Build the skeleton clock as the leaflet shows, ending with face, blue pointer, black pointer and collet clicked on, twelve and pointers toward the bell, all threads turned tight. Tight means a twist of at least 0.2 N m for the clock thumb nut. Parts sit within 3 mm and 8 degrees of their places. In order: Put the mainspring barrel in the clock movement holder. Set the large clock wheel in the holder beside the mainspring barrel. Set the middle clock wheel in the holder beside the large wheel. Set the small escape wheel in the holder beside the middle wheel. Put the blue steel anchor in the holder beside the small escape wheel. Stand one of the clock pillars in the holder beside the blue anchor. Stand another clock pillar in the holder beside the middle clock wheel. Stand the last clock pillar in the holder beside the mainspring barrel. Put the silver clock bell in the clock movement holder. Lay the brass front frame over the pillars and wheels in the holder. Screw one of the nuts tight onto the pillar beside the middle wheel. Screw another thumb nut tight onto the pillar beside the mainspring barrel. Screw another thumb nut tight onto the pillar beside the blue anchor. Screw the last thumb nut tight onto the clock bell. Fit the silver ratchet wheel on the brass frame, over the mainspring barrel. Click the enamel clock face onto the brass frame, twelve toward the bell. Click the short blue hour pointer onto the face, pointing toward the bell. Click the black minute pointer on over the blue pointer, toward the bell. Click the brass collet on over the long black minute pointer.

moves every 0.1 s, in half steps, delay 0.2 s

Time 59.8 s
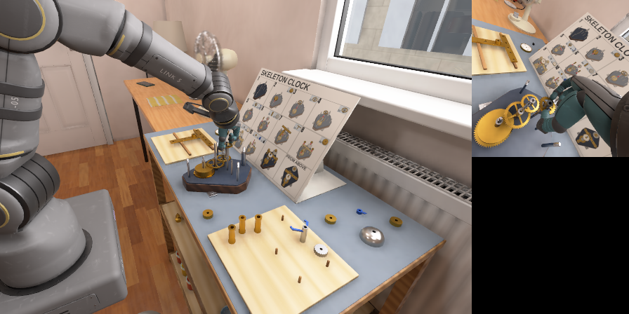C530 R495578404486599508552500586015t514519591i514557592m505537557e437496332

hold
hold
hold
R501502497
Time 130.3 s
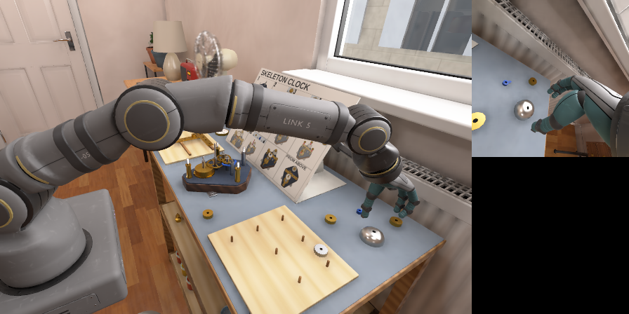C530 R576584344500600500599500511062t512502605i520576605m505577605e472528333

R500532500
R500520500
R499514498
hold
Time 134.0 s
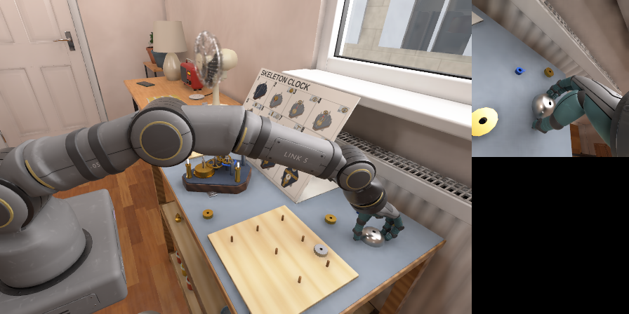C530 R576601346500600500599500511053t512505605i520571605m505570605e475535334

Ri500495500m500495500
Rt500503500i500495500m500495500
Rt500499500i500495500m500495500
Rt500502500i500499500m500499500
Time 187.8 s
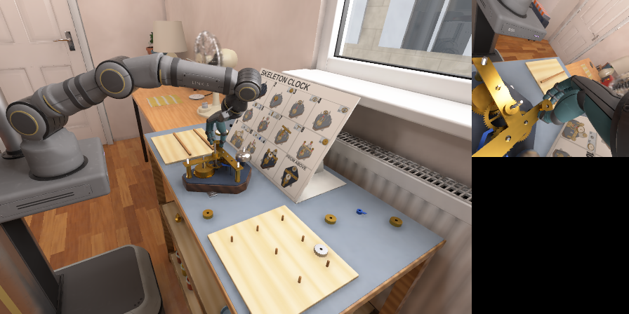C530 R487582419500600500427500568020t513522605i521554606m505555606e430531404

R502500499500548500500t501512498i499496499m500494498e475452494
R502498499500580500500m500494498
R500498500500608500500t501511498i499494498m500493498
R500498500502628499500
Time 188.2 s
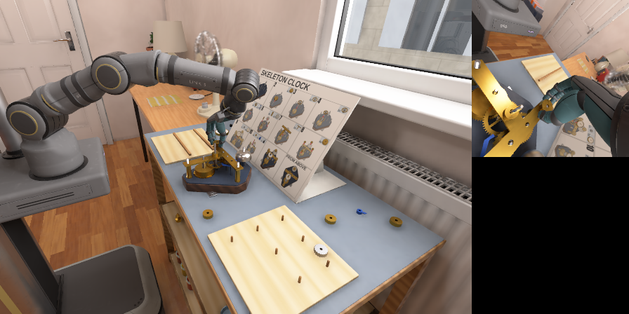C530 R487582419500600500436500577019t513523604i520554606m505555606e428527403

R500498500502636499500t500509497i499495498
R501498497500638500500t500510497
R501500497500638500500t500512497i499495499
R501500497500638500500
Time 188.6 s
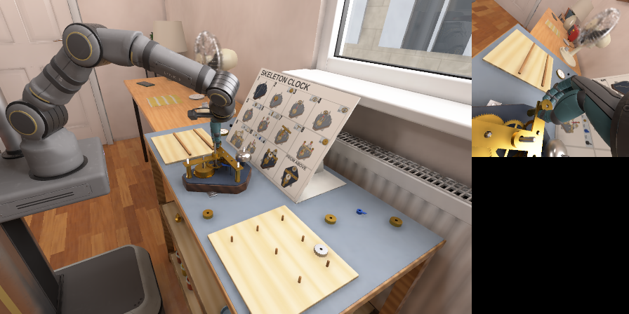C530 R487582419500600500497500600018t513523605i521553605m505554606e417511402

R499498498499636498500t501512497
R498498497499628498500
R498500497499618498500
R500500496500610500500
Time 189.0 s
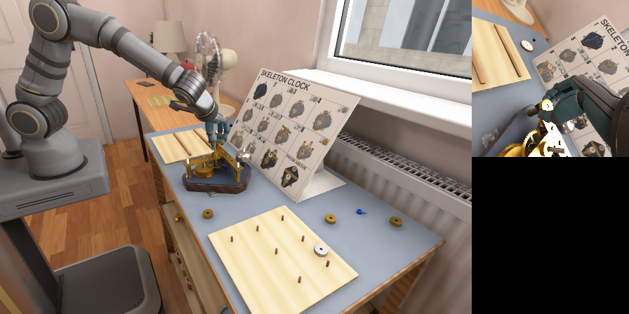C530 R487582419499600500569501573018t513523605i521553606m505554606e402499406

R501502497500604500500i498493498m499491497
R502502499499600498500e476510597
R502502499497604499500
R501500497497616499500
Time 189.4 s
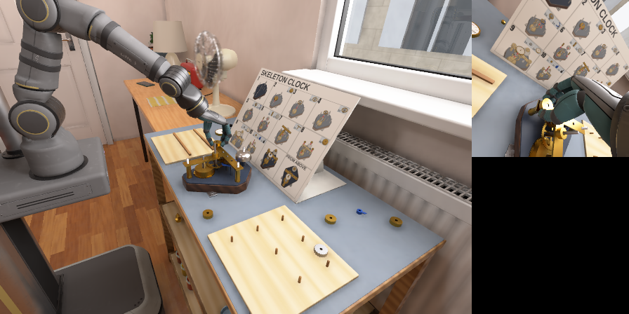C530 R486582419498600501599502516018t513525604i521554606m505556606e394496413

R501496497494628499500
R501494497494636499500
R500494500493638500500t498510497m500493497
R500496500493638500500
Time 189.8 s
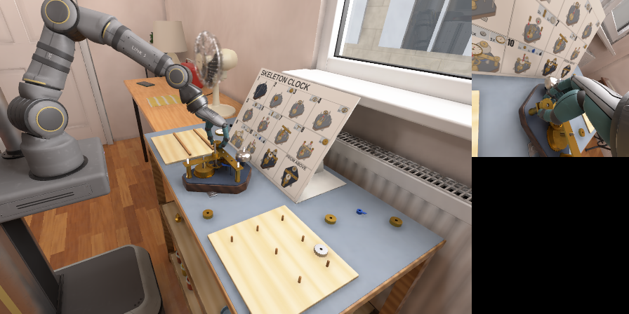C530 R487582419498600503589503454018t515524604i520554606m505554606e392503435

R500498500496638500500
R499498498496638500500
R497498499498614501500
R497498499498572501500
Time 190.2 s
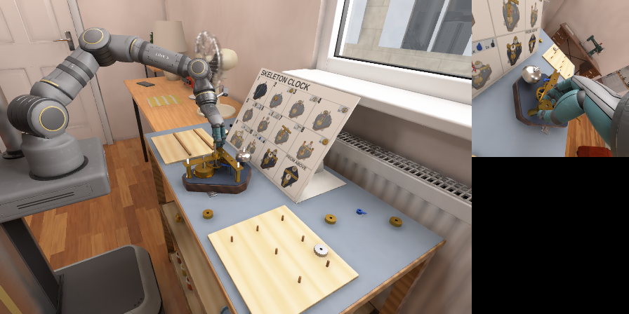C530 R487582419500600501530501405018t513523605i520553606m505554606e400521452

R497498499498534501500
Rt500508498i499496498m500495498
Rt500509498
Rt500511497i499495498m500494498
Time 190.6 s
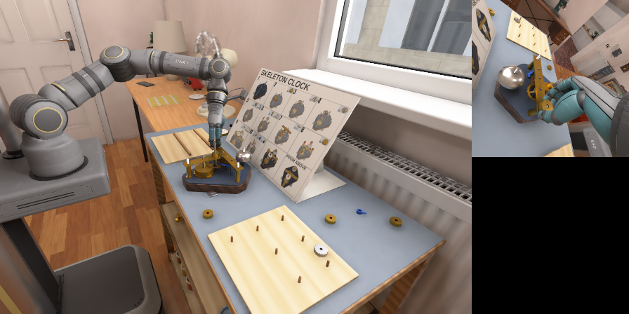C530 R487582418500600500480500402018t512523604i520553606m505554606e411531449

Rt500509498i499496499m500495498
R497496499500496500500t500503500i500499500m500498500
Rt500499500i500501500m500501500
R497498499500494500500t500499500i500501500m500501500
R500498500500490500500t500498500i500502500m500502500
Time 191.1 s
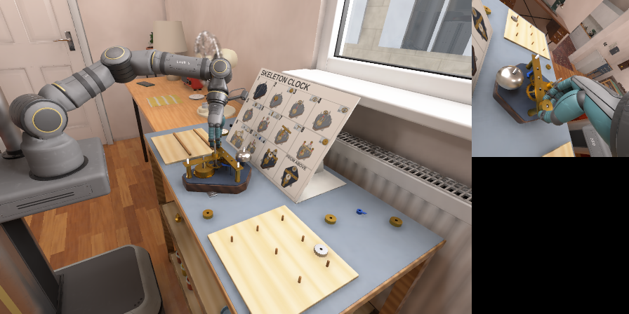C530 R487582419500600500479500402019t513522605i520554606m505555606e411531449

R500498500501470502500t499498500i500502500m500503500
R500500500501448502500t500496500i500506500m500505500e454474521
R500500500500416500500i500505500
R500498500500388500500t500499500m500502499
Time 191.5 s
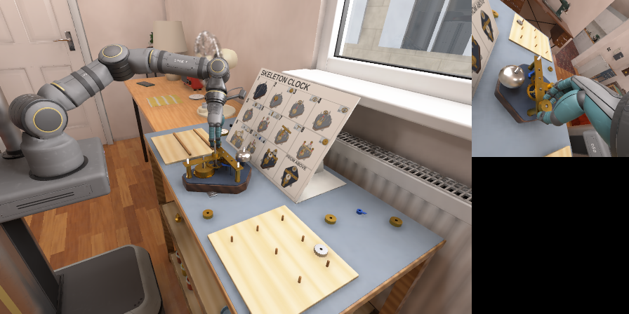C530 R487582419500600500488500401024t513520605i520556606m505557606e410530450

R499498498500372500500
R499500498500364500500
R499502498500362500500
R497504499500364500500
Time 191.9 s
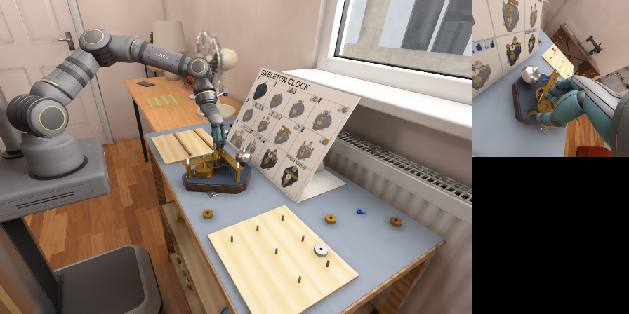C530 R487581418499600501548501412030t513518605i520561606m505560605e398520452

R498502501502376499500
R499500503501390497500
R501494502502400496500
R503492501501404497500
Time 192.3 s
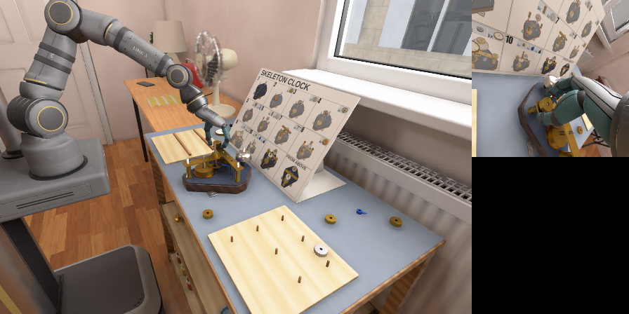C530 R486583418498600500595502468029t513518605i520561606m505559605e392502434

R503492501501404497500
R504490500502402496500m501502502e526502432
R504492500503388498500m501502501
R504494502504376500500
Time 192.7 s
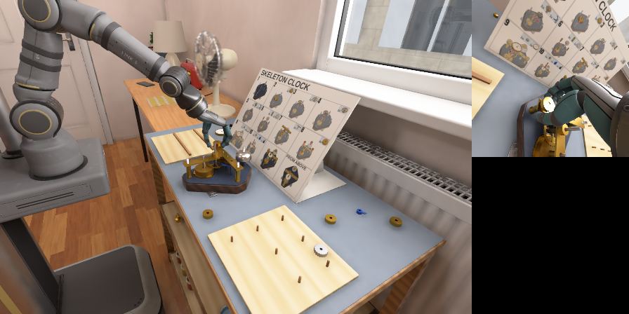C530 R486583418498600498598502522029t513518605i520561606m505560605e394496413

R504494502506366499500m500500499
R503496501506362499500
R502498499504360500500
R502500499504360502500
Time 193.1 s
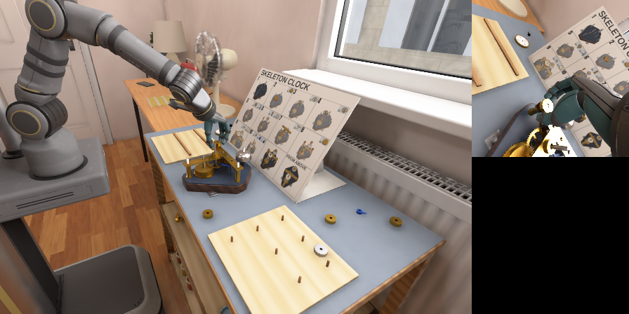C530 R487582419499600498561502579030t513518605i520561606m506561605e402499406

R501500497502362503500
R501500497502362503500
R498500497501362502500
R499500498501372502500
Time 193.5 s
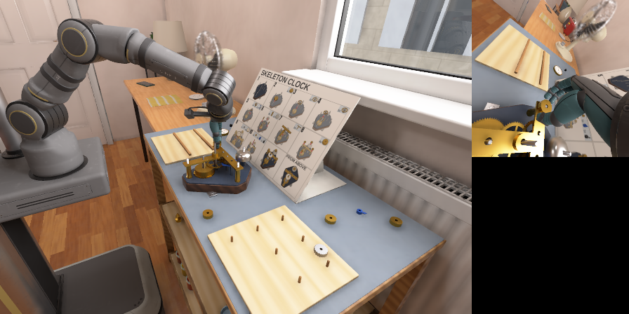C530 R487581419500600499486501599030t513518605i520561606m506561605e417511402

R499500498501412502500
hold
hold
hold
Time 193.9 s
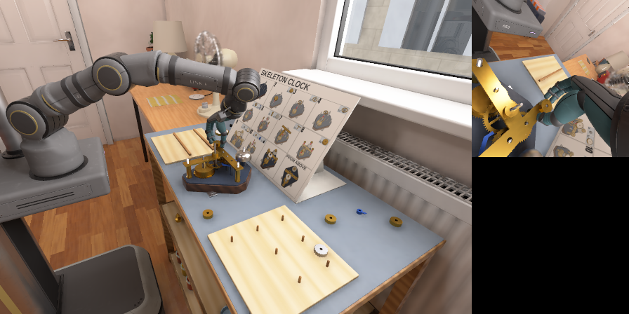C530 R487581418500600500429500570030t513518605i520561606m506561605e429529403

R498500501500498500500
hold
R500500500
hold
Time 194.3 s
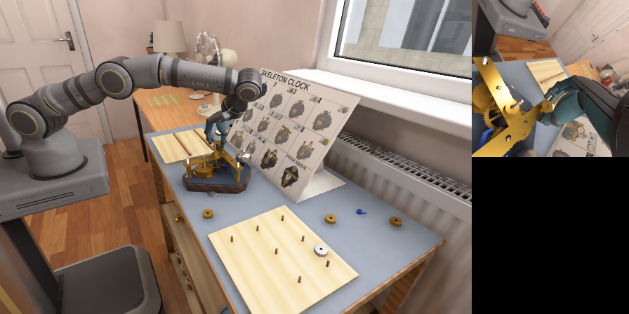C530 R487582418500600500426500567030t513518605i520561606m506561605e430531404

hold
Rt500502500i500498500
R500500500500502500500t500506500i500494500m500496501
R500500500500504500500t500506500i500494500
R500500500500506500500t500506500i500494500m500495500
R500500500500506500500t500500499i500493500m500494500
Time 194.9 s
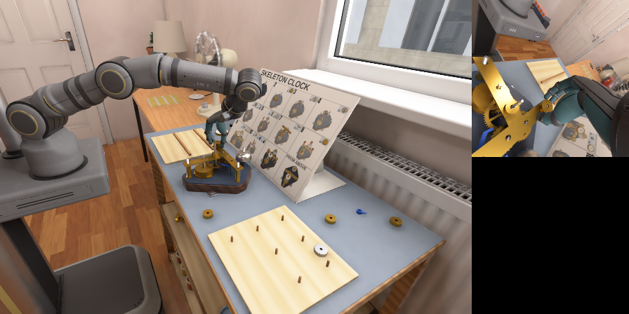C530 R487582418500600500426500567027t513520605i520559606m506560605e430531404

R500500500500506500500i500498499m500494499
R500500500500510500500t500505499i499497499m500499499
R500500500500528500500t501511498i499497498m499498498
R500500500500552500500t501515497i499495499m499497498
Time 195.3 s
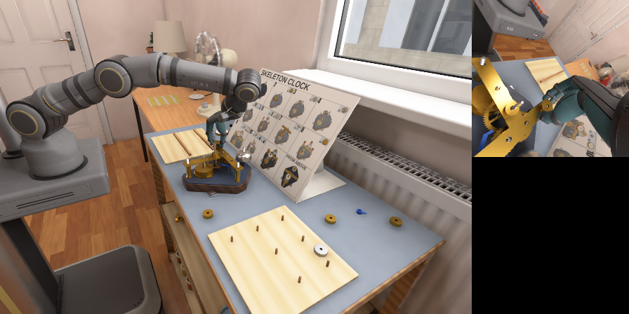C530 R487582419500600500428500570021t512521605i521553606m506555606e430530403

R500498500500584500500i499494498m499495498e454422491
R500498500500610500500t501511498
R501498502500628500500t501509498i499495499m500496499
R500498500500636500500
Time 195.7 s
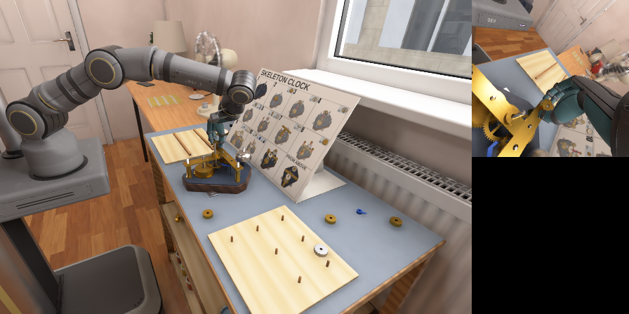C530 R487582418500600500448500585018t512524605i521553605m505555605e426523402

R500498500500638500500t502511497
R500498500500638500500t502512497
R502498499500638500500t502513496i498494498m500495498
R501500497500636500500
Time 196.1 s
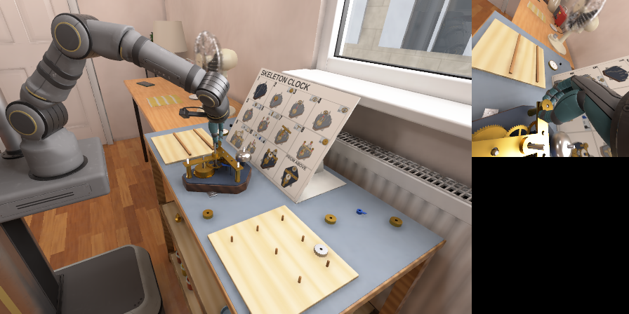C530 R487582419500600500519500598018t512523605i521553606m505555605e413507402

R501500497499626498500
R501500497499618498500
R501500497499608498500
R501500497499602498500
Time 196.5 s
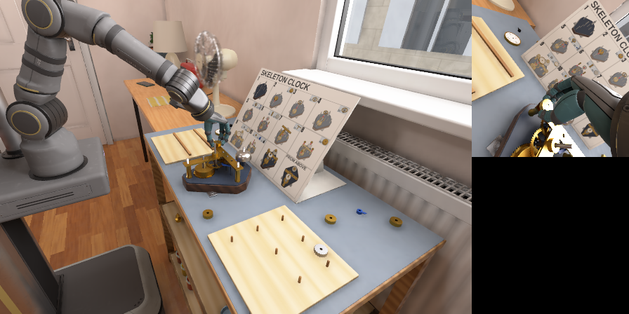C530 R487582419499600500582501557018t512524604i520554606m505555605e399498407

R502500499499598498500t501510498i499492498
R502502499499602498500e484530630
R501498497497616499500
R501496497494628499500
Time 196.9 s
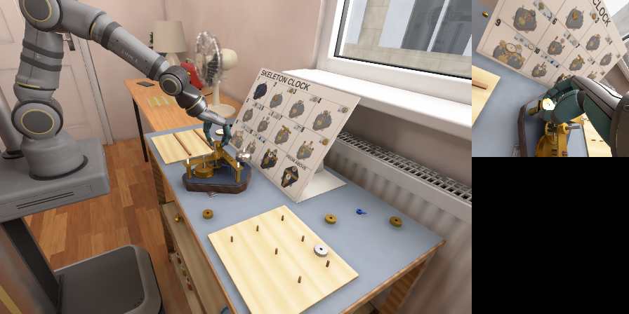C530 R486582419499600501600501500018t513525604i520555606m505556605e393496417

R502494499494636499500
R502494499494638499500
R501496497494638499500t500512497
R499498498496638500500
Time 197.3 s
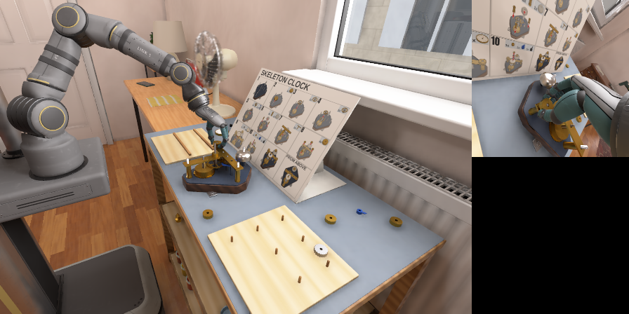C530 R487582419499600502577502437018t513524605i521554606m505555605e392507442

R499498498496638500500
R499498498497614502500
R497498499498572501500
R496498498
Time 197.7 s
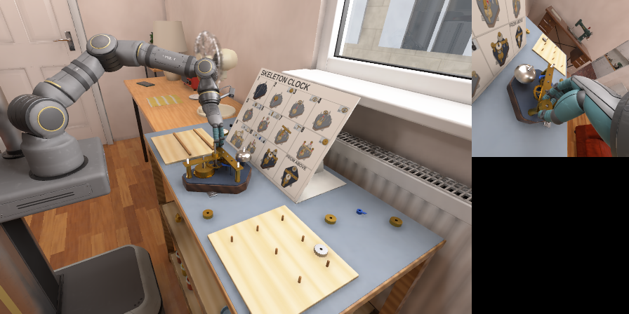C530 R487582419500600501510501400018t512523605i521553606m505555605e404525452

R496498498501512502500
hold
hold
hold
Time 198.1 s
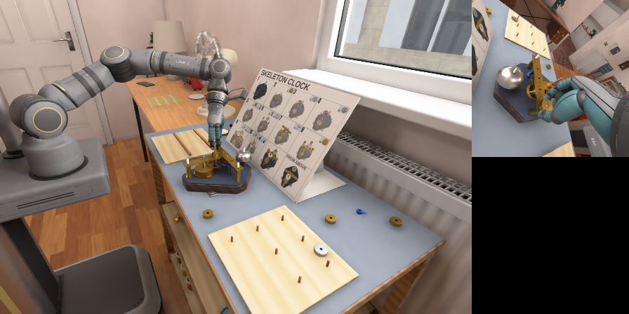C530 R487582419500600500478500402018t512523605i521553606m505555605e411531449

R499498498500498500500t501510498i499495499m500497499
R499498498500496500500t500503500i499498500m500499500
R499498498500494500500t500499500i500501500m500501500
R499498498501490502500t500499500i500501500m500501500
R499498498501472502500t500499500i500502500m500502500
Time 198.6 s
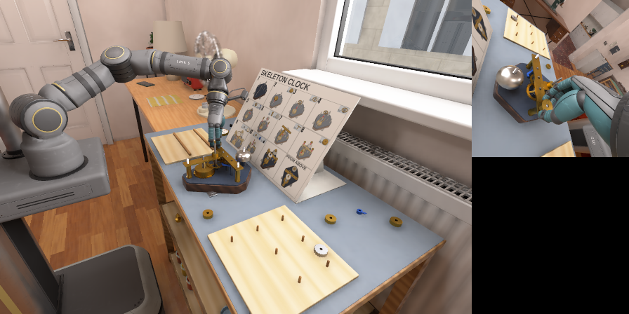C530 R487582419500600500478500402019t512523605i521553606m505555605e411531449

R500500500500448500500t500498500i500503500m500503500
R500500500500414500500t500496499i500507499m500505500
R500498500500388500500i500505499m500503500
R499498498500372500500t500498499i499503500
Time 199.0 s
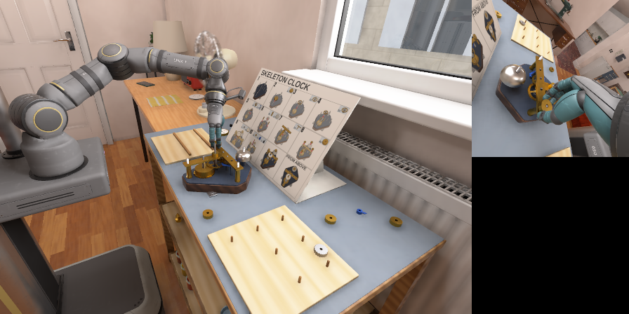C530 R487582419500600501492501400023t513520605i521555606m506557605e408528451

R497500499500364500500t500500499i499501500
R497502499499362498500t500501500
R498504501499364498500
R498502501499376498500
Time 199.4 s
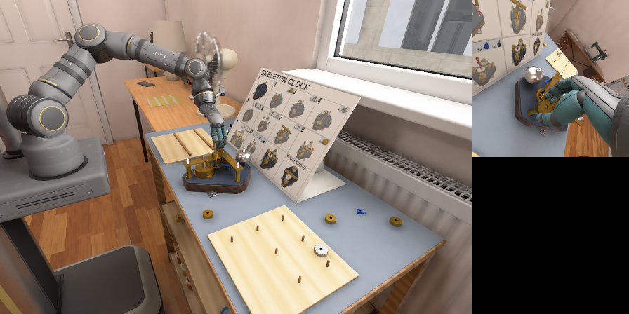C530 R487582418499600501555501417030t512517604i520560606m506560605e395514449

R501498502501392497500
R501496502501402497500
R503494501501408497500
R502492499502408499500m500502501e517490410
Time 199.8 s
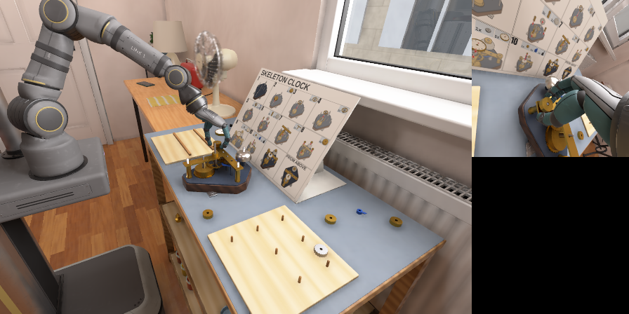C530 R486583418498600500596502474029t512518604i520560605m505559605e392499427

R503492501502406499500m500503501
R504494502503394498500
R506496501504380500500m500501500
R506496501506368499500
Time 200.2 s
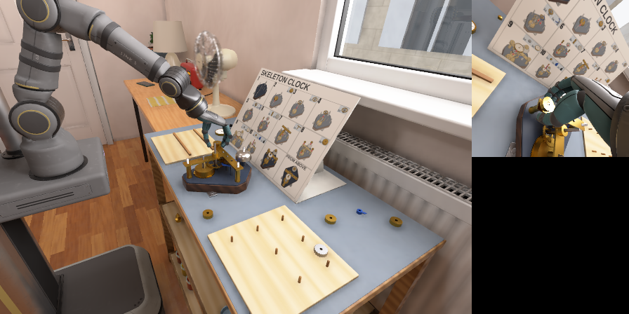C530 R486582418498600498597502526029t512518605i520561605m505560605e394496411

R504496500504362500500m500499500
R502496499504362500500
R501498497504362502500
R499500498504362502500
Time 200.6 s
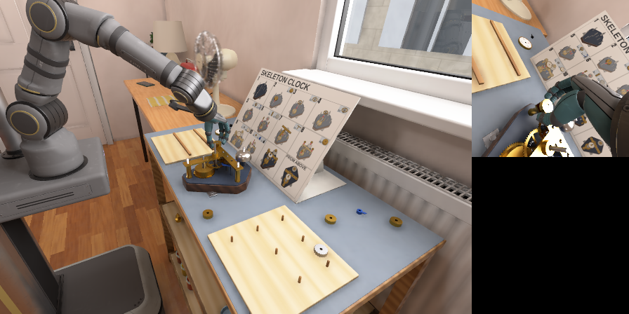C530 R487582419500600498557502582030t512518605i520561605m505561605e405501404

R499502498502362503500
R501502497501362502500
R500502496501368502500
R498500497501402502500
